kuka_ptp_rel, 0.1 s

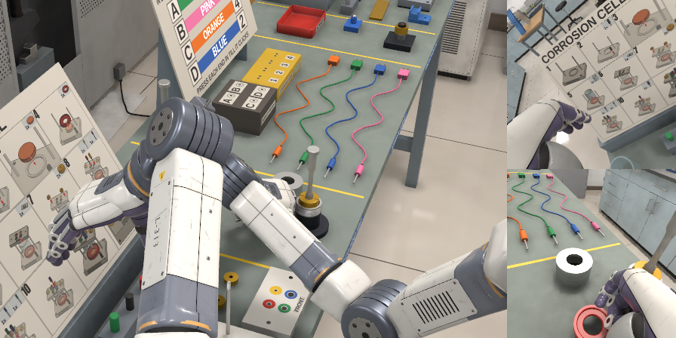R joints 33 12 24 76 -48 -100 109, 518 -592 18, 28 -34 -90, -78 -62 0, 25, tips 17 19 107, 16 74 107, 6 44 68, -9 40 60, -20 39 54. L joints 89 -5 -63 74 44 -103 64, 598 -113 300, 0 0 -100, -100 0 0, 96, tips 15 12 123, 21 -106 124, 4 -106 125, -13 -107 122, -28 -104 102. Torso joints 655. Base. Camera 269 607 977, 18 -80 -57, -97 -24 3

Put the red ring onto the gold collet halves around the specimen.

R: GRIP(10.1)
R: SET_middle({middle_x 0.0, middle_y 0.0, middle_z -2.3})
R: SET_ring({ring_x -0.9, ring_y 0.8, ring_z -1.0})
R: SET_little({little_x 0.0, little_y 1.0, little_z -0.9})
